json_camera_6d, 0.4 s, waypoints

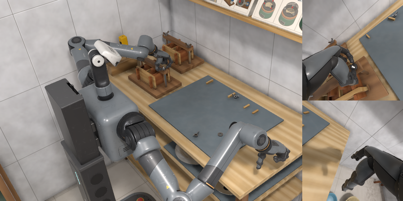R 471 238 1336, 12 79 60, 92 -31 23, 90, tips 16 -8 123, 28 97 126, 6 101 125, -13 41 67. L 71 -180 1925, 6 80 60, -79 40 -47, 13, tips 17 -24 108, 26 -65 109, 6 -44 65, -13 -42 58. Base. Camera 1163, -12 -79 -60
{"right": {"position": [0.471, 0.238, 1.336], "rotation": [-0.367, -0.523, 0.769, 0.923, -0.309, 0.230], "gripper": 0.090, "thumb": [0.016, -0.008, 0.123], "index": [0.028, 0.097, 0.126], "middle": [0.006, 0.101, 0.125], "ring": [-0.013, 0.041, 0.067]}, "left": {"position": [0.071, -0.180, 1.925], "rotation": [0.615, 0.441, -0.654, -0.786, 0.404, -0.467], "gripper": 0.013, "thumb": [0.017, -0.024, 0.108], "index": [0.026, -0.065, 0.109], "middle": [0.006, -0.044, 0.065], "ring": [-0.013, -0.042, 0.058]}, "base": [0.000, 0.000, 0.000]}

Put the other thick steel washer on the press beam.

{"right": {"position": [0.471, 0.239, 1.336], "rotation": [-0.367, -0.522, 0.770, 0.923, -0.309, 0.231], "gripper": 0.091, "thumb": [0.016, -0.008, 0.123], "index": [0.029, 0.102, 0.125], "middle": [0.006, 0.101, 0.125], "ring": [-0.013, 0.040, 0.066]}, "left": {"position": [0.071, -0.180, 1.925], "rotation": [0.607, 0.440, -0.662, -0.793, 0.393, -0.467], "gripper": 0.019, "thumb": [0.017, -0.021, 0.108], "index": [0.026, -0.070, 0.109], "middle": [0.006, -0.044, 0.075], "ring": [-0.013, -0.040, 0.065]}, "base": [0.000, 0.000, 0.000]}
